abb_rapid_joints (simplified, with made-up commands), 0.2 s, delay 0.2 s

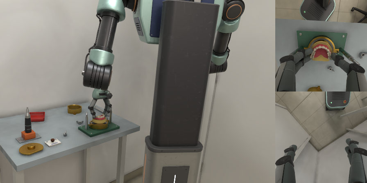R joints 27 13 88 13 -115 -91, 539 -319 1103, 0 0 -100, 0 100 0, 126, tips 0 -75 146, 12 74 147, -12 74 147. L joints -28 10 117 9 -89 -51, 266 273 932, 0 0 -100, -57 82 0, 49, tips 0 34 145, 12 -30 146, -12 -35 147. Torso joints 945. Base. Camera -904 309 1380, 95 -18 -26, -17 -98 8
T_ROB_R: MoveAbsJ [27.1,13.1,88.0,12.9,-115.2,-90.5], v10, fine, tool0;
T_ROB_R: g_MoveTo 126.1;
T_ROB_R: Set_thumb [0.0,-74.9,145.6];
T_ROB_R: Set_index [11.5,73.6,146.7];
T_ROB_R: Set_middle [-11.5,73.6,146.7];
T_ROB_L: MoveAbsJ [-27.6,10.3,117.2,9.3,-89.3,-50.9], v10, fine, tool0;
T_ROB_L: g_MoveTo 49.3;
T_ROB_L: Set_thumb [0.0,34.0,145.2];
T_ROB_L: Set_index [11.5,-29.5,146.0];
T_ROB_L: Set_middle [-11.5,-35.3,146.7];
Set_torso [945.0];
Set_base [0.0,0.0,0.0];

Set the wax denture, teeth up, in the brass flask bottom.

T_ROB_R: MoveAbsJ [27.1,13.1,88.0,13.0,-115.2,-90.5], v10, fine, tool0;
T_ROB_L: MoveAbsJ [-27.8,10.5,117.0,9.5,-89.0,-50.7], v10, fine, tool0;
T_ROB_L: g_MoveTo 34.6;
T_ROB_L: Set_thumb [0.0,23.3,143.2];
T_ROB_L: Set_index [11.5,-24.3,145.0];
T_ROB_L: Set_middle [-11.5,-23.3,144.6];
